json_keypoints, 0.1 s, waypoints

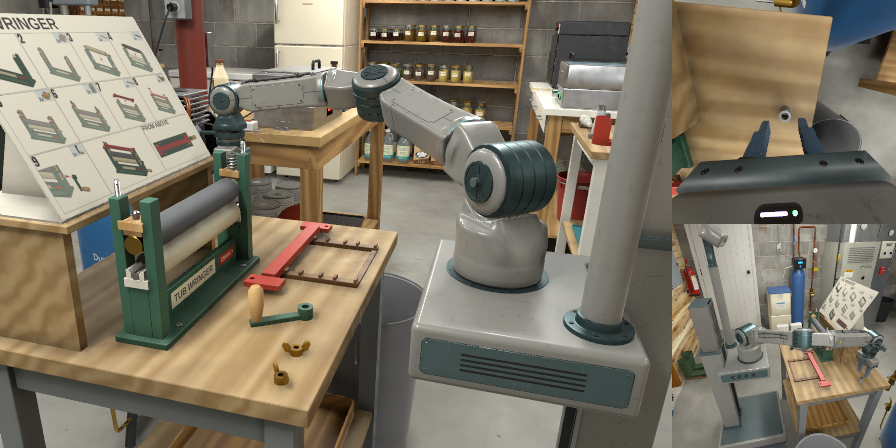R 677 -276 71, 0 0 -100, 17 -98 0, 40. Base. Camera 92 895 461, 25 -91 -34, -96 -27 2
{"arm": {"points": [677.3, -276.9, 191.3, 672.0, -247.0, 71.4, 682.3, -305.8, 71.1]}, "base": [0.0, 0.0, 0.000]}

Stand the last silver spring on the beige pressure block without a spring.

{"arm": {"points": [678.5, -277.5, 155.6, 673.3, -247.6, 35.8, 683.6, -306.4, 35.5]}}
